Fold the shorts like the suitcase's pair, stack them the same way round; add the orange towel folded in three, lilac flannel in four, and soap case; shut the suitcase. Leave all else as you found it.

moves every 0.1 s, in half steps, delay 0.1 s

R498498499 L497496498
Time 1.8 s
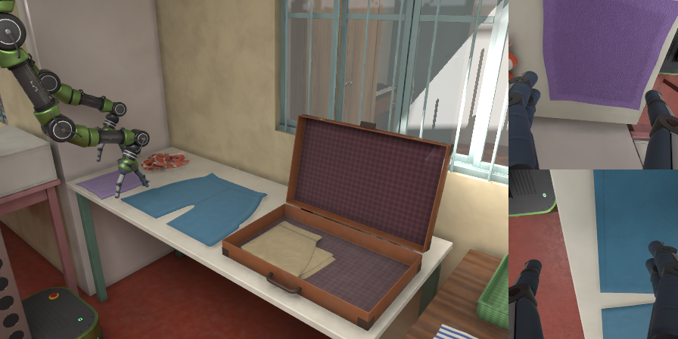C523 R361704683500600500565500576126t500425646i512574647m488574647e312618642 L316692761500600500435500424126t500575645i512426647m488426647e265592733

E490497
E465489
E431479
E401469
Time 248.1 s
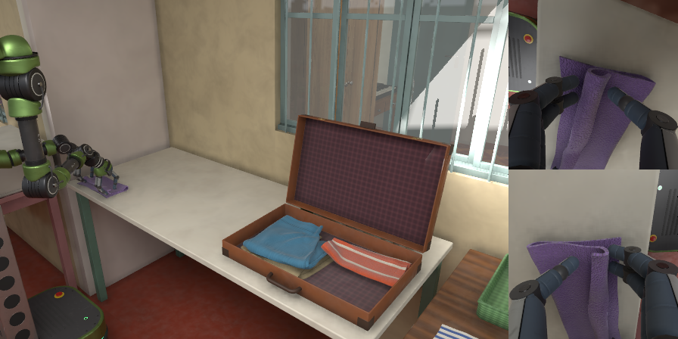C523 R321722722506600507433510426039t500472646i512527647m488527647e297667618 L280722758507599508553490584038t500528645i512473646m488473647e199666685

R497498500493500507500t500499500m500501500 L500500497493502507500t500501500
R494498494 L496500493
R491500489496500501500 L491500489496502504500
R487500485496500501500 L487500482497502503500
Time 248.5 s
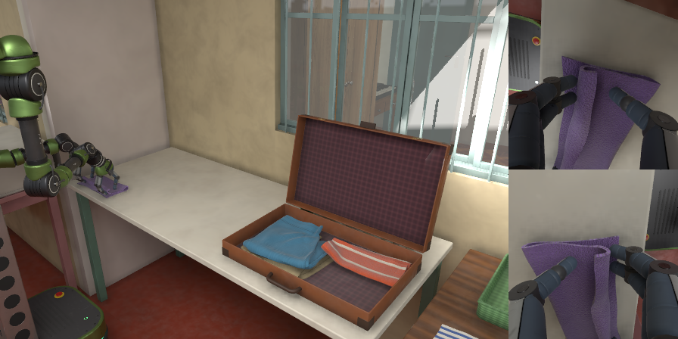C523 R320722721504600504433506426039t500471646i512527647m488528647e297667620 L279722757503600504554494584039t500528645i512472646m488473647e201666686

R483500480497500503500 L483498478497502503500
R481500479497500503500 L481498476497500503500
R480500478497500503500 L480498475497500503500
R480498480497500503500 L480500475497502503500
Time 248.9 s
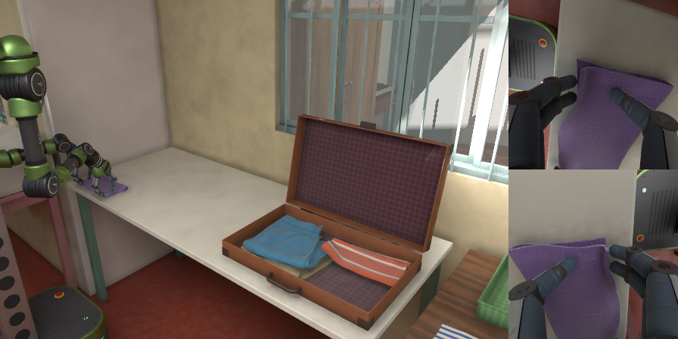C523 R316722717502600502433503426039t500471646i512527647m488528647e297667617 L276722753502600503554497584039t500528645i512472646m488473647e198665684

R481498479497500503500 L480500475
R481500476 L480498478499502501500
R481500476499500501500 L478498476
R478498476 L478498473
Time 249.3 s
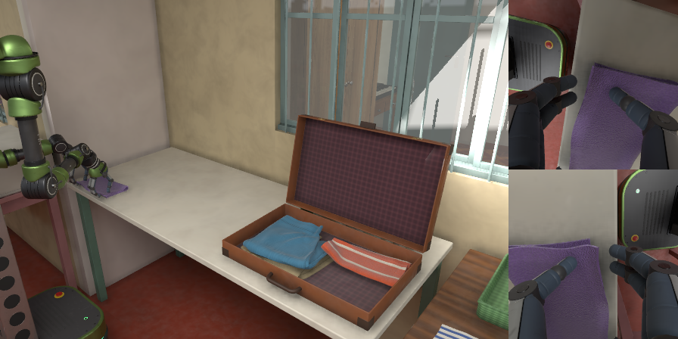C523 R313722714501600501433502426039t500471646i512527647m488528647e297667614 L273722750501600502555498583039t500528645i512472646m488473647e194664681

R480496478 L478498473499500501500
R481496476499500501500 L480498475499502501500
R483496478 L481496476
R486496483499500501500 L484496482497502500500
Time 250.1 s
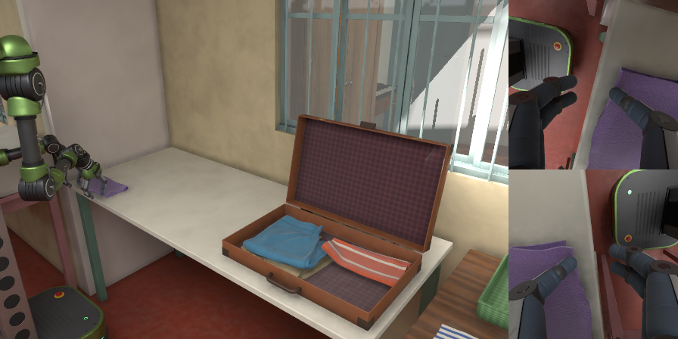C523 R309721709500600500433500426039t500471646i512527647m488528647e298666609 L268721743500600500556500583039t500528645i512472646m488473647e188662678

R501470501 L501470501
R503462503 L504462501
R504458504 L504458504
R504464504 L504464504
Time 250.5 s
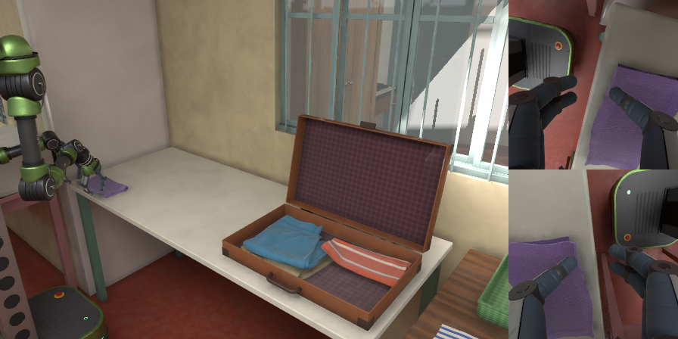C523 R309714709500600500433500426039t500471646i512527647m488528647e298666610 L268714744500600500556500583039t500528645i512472646m488473647e189662678

R501478501
hold
hold
hold
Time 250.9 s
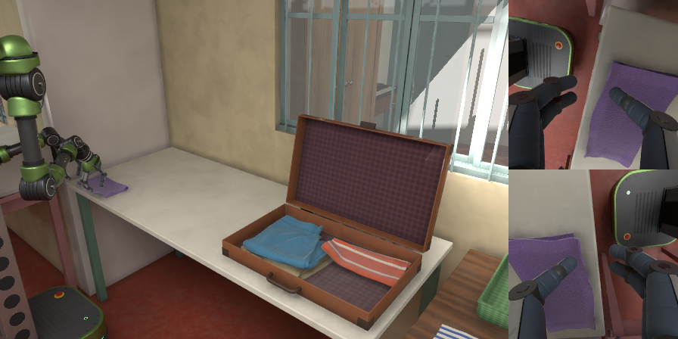C523 R309712709500600500433500426039t500471646i512527647m488528647e298666611 L268712745500600500556500583039t500528645i512472646m488473647e189662678

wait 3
L500500500
hold
hold
R500496500 L501494499
R500482500e499484501 L501482499e499484501
R499464499e499466501 L500464497e500466500
R499446499e500452500 L499448499e500452500
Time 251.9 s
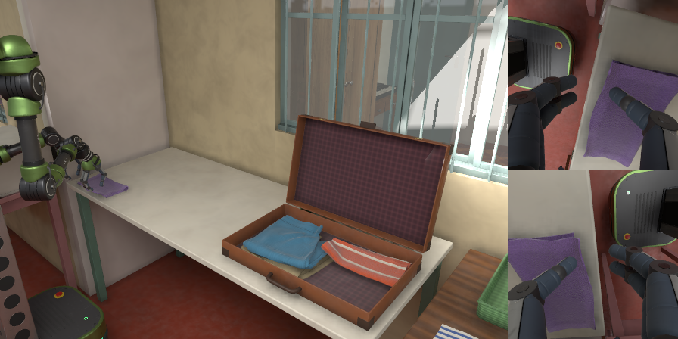C523 R310710710500600500433500426039t500471646i512527647m488528647e298664611 L269710744500600500556500583039t500528645i512472646m488473647e190660679

R500440497e500450503 L499440499e500450500
R500444497e500450503 L499442499e501450501
R499448499e500450503 L499448499e501450501
R499450499e499450501 L499450499e500450500
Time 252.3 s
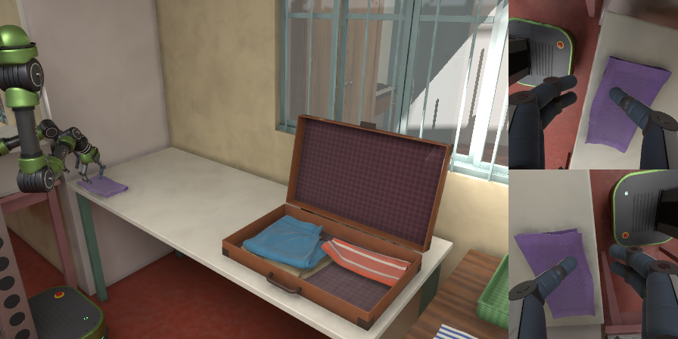C523 R310699709500600500433500426039t500471646i512527647m488528647e298655611 L269699744500600500556500583039t500528645i512472646m488473647e190651679

R500458500e500450500 L500458500e500450500
R500472500e500460500 L500472500e500460500
hold
hold
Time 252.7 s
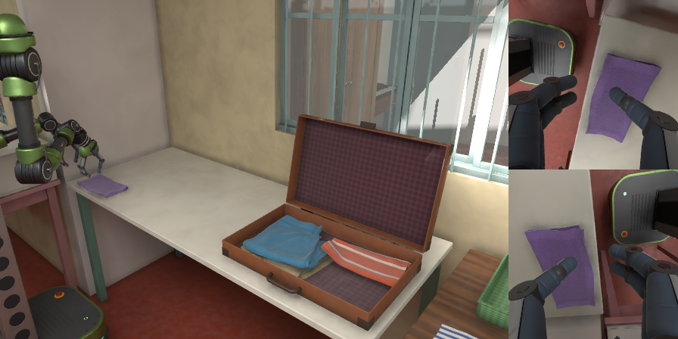C523 R310693710500600500433500426039t500471646i512527647m488528647e298648611 L269693745500600500556500583039t500528645i512472646m488473647e190644678

hold
R500498497
hold
Ri500501500 Lt500501500m500499500
R506498497500502500500 L500498500500496500500
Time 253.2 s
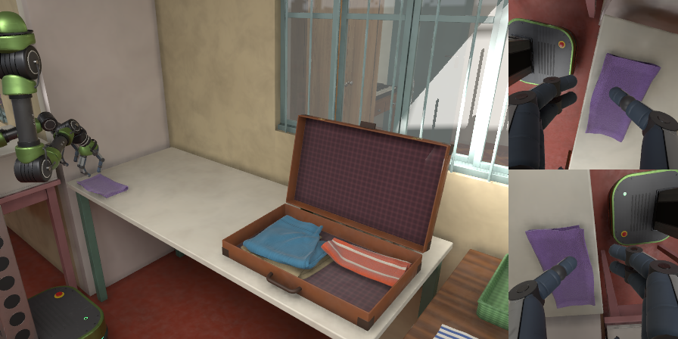C523 R310693709500600500433500426040t500471646i512528647m488528647e298648611 L269693745500600500556500583039t500529645i512472646m488472647e190644678

R518500496500504500500t500499500i500501500m500501500 L503500503500490500500
R535500492500506500500 L509500508500480500500
R552500489500508500500i500501500m500501500 L512502514499472499500
R559500488501510499500t500499500m500501500 L512504517499466499500
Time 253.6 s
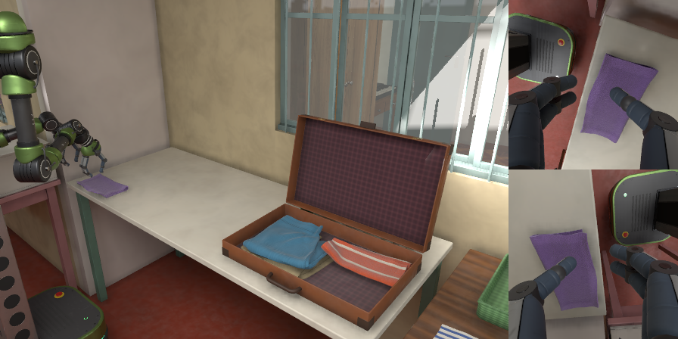C523 R315693708500600500430500428041t500470646i512528647m488528647e297648610 L270694746500600500547500588040t500529645i512472646m488472647e192645680

R563500489501510499500i500501500m500501500 L512506517497464500500
R562500488501510499500t500499500i500501500m500501500 L513508515497464500500
R563500489501510499500t500499500i500501500m500501500 L513508515497464500500i500499500
R563500489501510499500t500499500i500501500m500501500 L512510517499464499500
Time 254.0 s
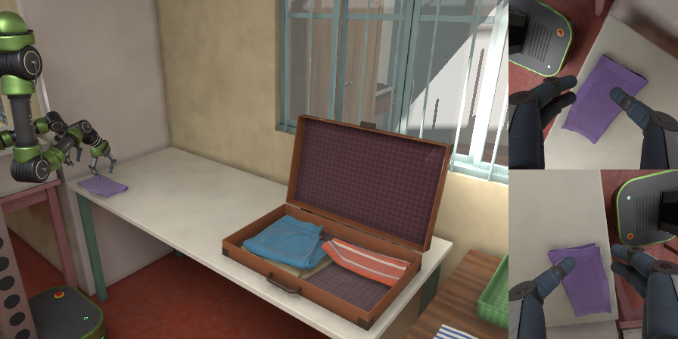C523 R327693707500600501426501433043t500469646i512529647m488529647e295648611 L272695749501600498526502596040t500529645i512472646m488472647e196646684

R563500489501510499500t500499500i500501500m500501500 L512512517499464499500
R563500489501510499500t500499500i500502500m500502500 L512514517499464499500
R562500491501510499500 L510516515497466500500
R562500491501512499500t500499500 L510516515497466500500
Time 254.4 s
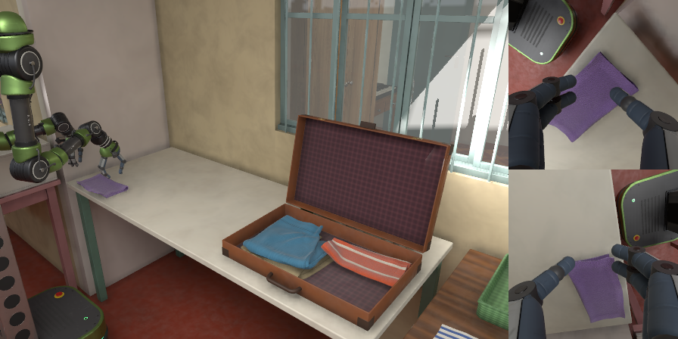C523 R340694705501600502421501438046t500468646i512531647m488531647e293648613 L275698753502600497502503600041t500529645i512471646m488472647e201647688

R562500491500510497500t500498500i500501500m500501500 L510516515499464499500t500501500m500499500
R562500491500510497500i500501500m500501500 L510518515499464499500
R562500491501510499500i500501500m500501500 L510518515500464500500
R562502491501512499500t500499500i500501500m500501500 L509520514497464500500
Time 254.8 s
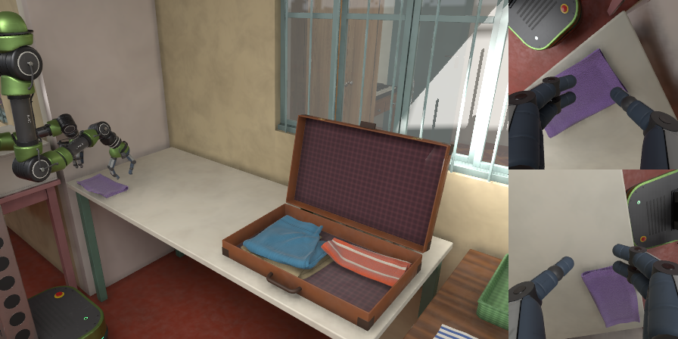C523 R350694704501600502418502443048t500467646i512532647m488532647e294648617 L276701755504600496482504598042t500530645i512471646m488471647e206648691

R562502491501510499500t500499500i500501500m500502500 L510520515497464500500
R561502492501510499500t500499500i500501500 L509520514497464500500
R562502493501510499500t500499500i500502500 L510520515499464499500i500499500
R562506493501510499500t500499500 L509522514497466500500
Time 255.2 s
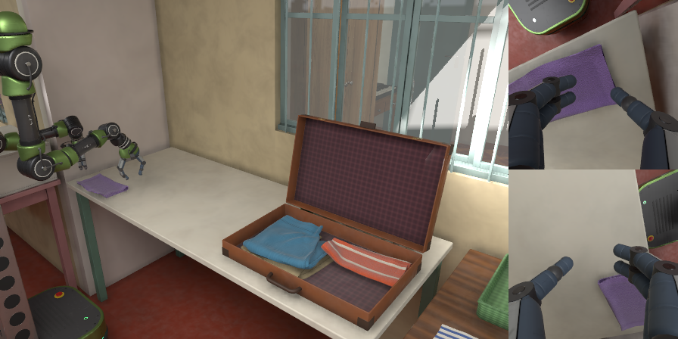C523 R363695702502600503414503449050t500466646i512533647m488533647e296649622 L279706759505600496458506590042t500530645i512471646m488471647e212649695

R562508493503508497500t500499500m500501500 L509526514497466500500
R561510492503508497500t500499500i500501500 L509530514497466500500
R562510493503508497500t500498500i500501500m500502500 L507532513497464500500
R561512495501510499500 L507534513496464499500
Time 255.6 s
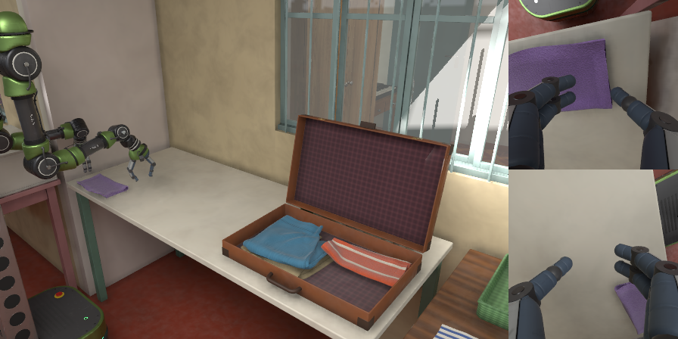C523 R374697701503600504411504454053t500464646i512534647m488534647e299649626 L280711761506600495439508579042t500530645i512471647m488471647e217649699

R562514496503510497500i500501500 L507538513496464499500t500501500m500499500
R552512495501508499500i500501500 L506534511497468500500
R542510497501506499500 L506528508497476500500
R525506497 L503516506497484500500
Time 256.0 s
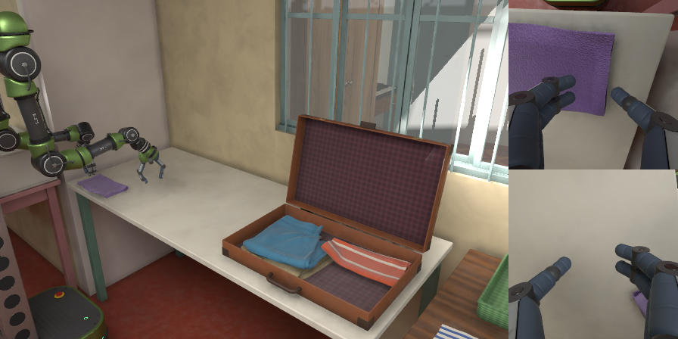C523 R383699701503600505409505458054t500464646i512535647m488535647e303648630 L282717763507600494426510567043t500531645i512471647m488470647e222648703

hold
L499500499500498500500
hold
hold
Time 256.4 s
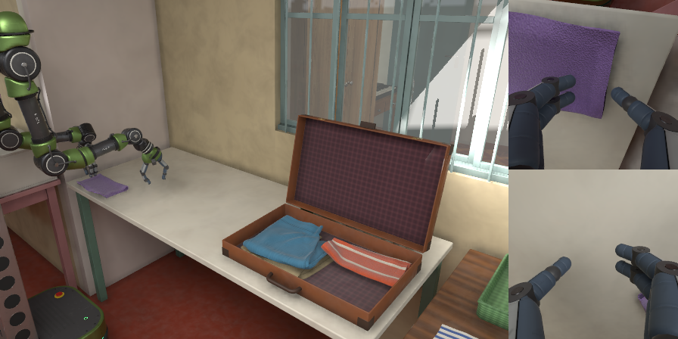C523 R385700701504600505409505458054t500464646i512535647m488535647e304648631 L282718764508600493424510565043t500531645i512471646m488470647e223648704

L499506499
L497516497
L497522494
L496522493
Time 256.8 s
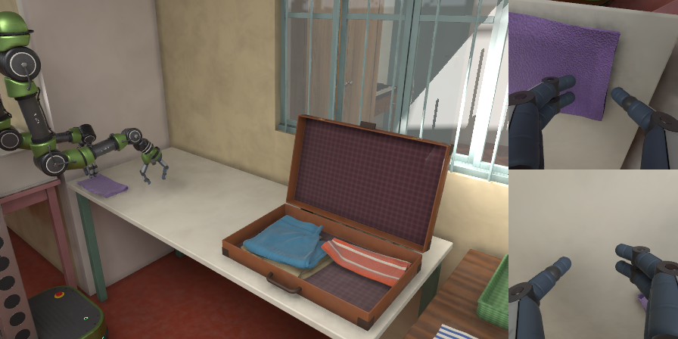C523 R385700701504600505409505458054t500464646i512535647m488535647e304648631 L282721763507600493424510565043t500531645i512471647m488470647e223648704

L497514494
hold
hold
hold
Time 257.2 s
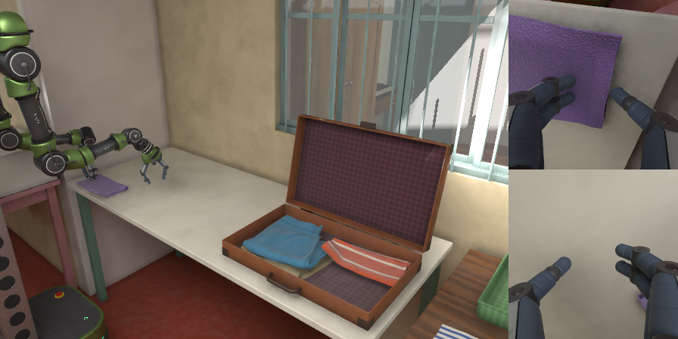C523 R385700701504600505409505458054t500464646i512535647m488535647e304648631 L282722763508600493424510565043t500531645i512471647m488470647e223648704

hold
L500500500
L500502500
hold
L499502499
hold
L499502499
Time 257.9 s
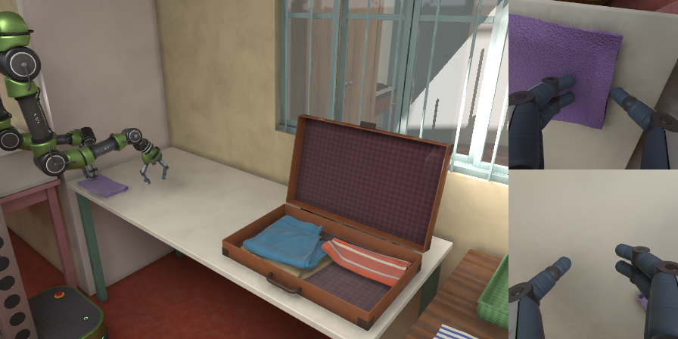C523 R385700701504600505409505458054t500464646i512535647m488535647e304648631 L282723763508600493424510565043t500531645i512471646m488470647e223648704

L499502499
L499502499
L499502499
L499502499
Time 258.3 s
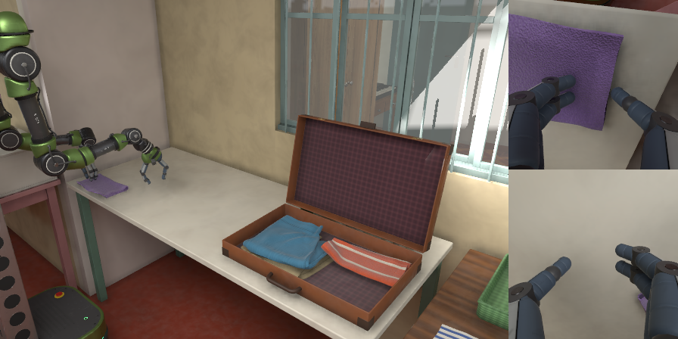C523 R385700701504600505409505458054t500464646i512535647m488535647e304648631 L282723763508600493424510565043t500531645i512471646m488470647e223648704

L499502499
L499502499
L499504499
hold
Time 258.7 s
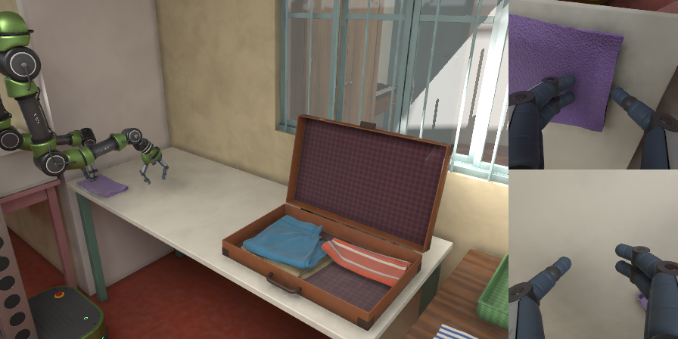C523 R385700701504600505409505458054t500464646i512535647m488535647e304648631 L282724763508600493424510565043t500531645i512471647m488470647e223648704

L499502499
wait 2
L499500499
L499502499
L501504499t500497500i500503500m500503500
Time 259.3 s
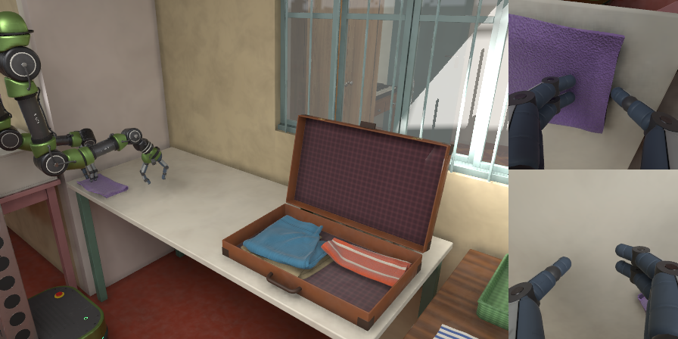C523 R385700701504600505409505458054t500464646i512535647m488535647e304648631 L282725763508600493424510565043t500531645i512471646m488470647e224648704

Lt500489497i500509498m500509498
L503500497t500479493i500516496m500517496
L501500496t500472488i500523492m500523492
L501502496t500477490i500520493m500520493
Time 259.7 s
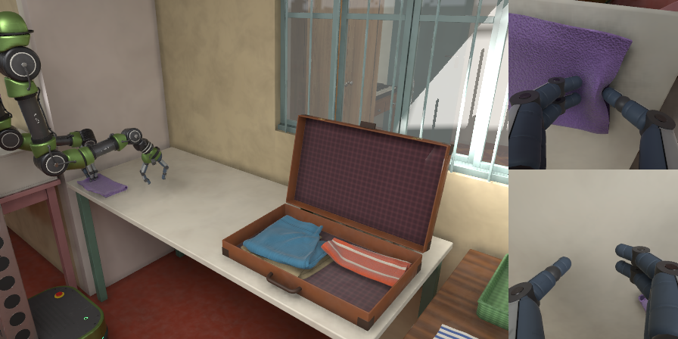C523 R385700701504600505409505458054t500464646i512535647m488535647e304648631 L282725762508599493424510565003t500508637i512487642m488488642e224648704

Lt500490498i500511498m500511498
L500502497t500495500i500508499m500506500
L501502496t500503503i500501501m500499502
L503502494499500499500t500510505i500495502m500493503
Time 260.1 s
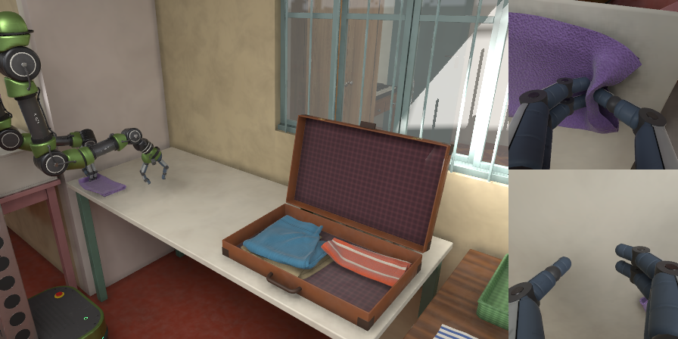C523 R384699701504600505409505458054t500464646i512535647m488535647e304648631 L283725762508600494424510565004t500510640i512488644m488489644e224648704

Lt500512506i500492503m500491503
L501502496i500493503m500493503
L501502496t500506503i500494503m500494503
L501504496t500499500i500501500m500500501
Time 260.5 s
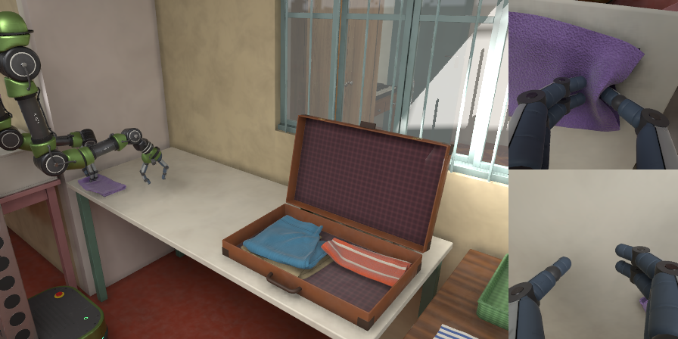C523 R385700701504600505409505458054t500464646i512535647m488535647e304648631 L283725761508599493424511565018t500518645i512483646m488483646e224648704

L501504496t500487495i500510497m500510497
L501504496499500499500t500476489i500518493m500519493
L501504496t500473484i500523490m500523489
L501502496t500478487i500521491m500520491
